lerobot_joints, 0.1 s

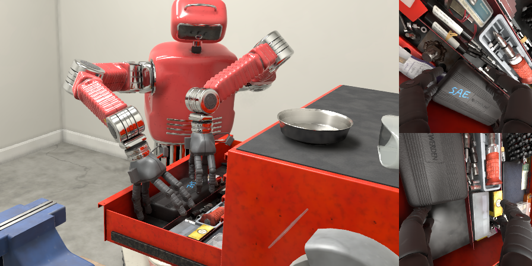R joints 121 31 -117 56 131 -64 -28, 762 -225 51, 18 39 -90, 71 59 40, 126, tips 15 -73 147, 18 74 147, -18 74 147, -18 -74 147. L joints 135 -7 -125 72 -59 63 62, 617 -92 47, 19 -1 -98, 98 -7 19, 84, tips 18 50 146, 18 -50 147, -18 -62 145, -18 50 147. Torso joints 193. Camera 1943 -449 658, -92 24 -32, 24 97 4
{"right_j1.pos": 121.0, "right_j2.pos": 31.0, "right_j3.pos": -117.2, "right_j4.pos": 55.7, "right_j5.pos": 131.2, "right_j6.pos": -64.0, "right_j7.pos": -27.8, "right_grip.pos": 100, "right_thumb_x.pos": 14.7, "right_thumb_y.pos": -73.0, "right_thumb_z.pos": 146.7, "right_index_x.pos": 18.4, "right_index_y.pos": 73.7, "right_index_z.pos": 146.7, "right_middle_x.pos": -18.4, "right_middle_y.pos": 73.7, "right_middle_z.pos": 146.7, "right_ring_x.pos": -18.4, "right_ring_y.pos": -73.7, "right_ring_z.pos": 146.7, "left_j1.pos": 134.6, "left_j2.pos": -7.4, "left_j3.pos": -124.7, "left_j4.pos": 72.2, "left_j5.pos": -58.8, "left_j6.pos": 62.5, "left_j7.pos": 62.1, "left_grip.pos": 67, "left_thumb_x.pos": 18.4, "left_thumb_y.pos": 50.1, "left_thumb_z.pos": 146.2, "left_index_x.pos": 18.4, "left_index_y.pos": -49.8, "left_index_z.pos": 146.6, "left_middle_x.pos": -18.4, "left_middle_y.pos": -61.9, "left_middle_z.pos": 144.7, "left_ring_x.pos": -18.4, "left_ring_y.pos": 49.9, "left_ring_z.pos": 146.6, "t1.pos": 193.2}

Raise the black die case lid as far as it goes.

{"right_j1.pos": 120.7, "right_j2.pos": 31.2, "right_j3.pos": -117.1, "right_j4.pos": 57.0, "right_j5.pos": 131.9, "right_j6.pos": -63.6, "right_j7.pos": -25.7, "right_grip.pos": 100, "right_thumb_x.pos": 21.0, "right_thumb_y.pos": -75.1, "right_thumb_z.pos": 145.8, "right_index_x.pos": 18.4, "right_index_y.pos": 73.6, "right_index_z.pos": 146.7, "right_middle_x.pos": -18.4, "right_middle_y.pos": 73.6, "right_middle_z.pos": 146.7, "right_ring_x.pos": -18.4, "right_ring_y.pos": -73.6, "right_ring_z.pos": 146.7, "left_j1.pos": 133.8, "left_j2.pos": -7.1, "left_j3.pos": -124.2, "left_j4.pos": 70.9, "left_j5.pos": -58.2, "left_j6.pos": 62.0, "left_j7.pos": 62.5, "left_grip.pos": 67, "left_thumb_x.pos": 18.4, "left_thumb_y.pos": 50.3, "left_thumb_z.pos": 146.2, "left_index_x.pos": 18.4, "left_index_y.pos": -49.4, "left_index_z.pos": 146.8, "left_middle_x.pos": -18.4, "left_middle_y.pos": -26.9, "left_middle_z.pos": 145.7, "left_ring_x.pos": -18.4, "left_ring_y.pos": 49.4, "left_ring_z.pos": 146.8, "t1.pos": 192.9}
